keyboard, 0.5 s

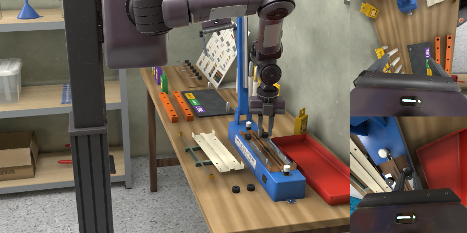R 292 643 1407, 0 100 0, 100 0 -7, 21. L 173 446 1745, 21 98 -7, -97 22 7, 110. Base. Camera 726, 0 38 92, 100 1 0

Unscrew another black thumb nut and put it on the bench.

R> q52 z15
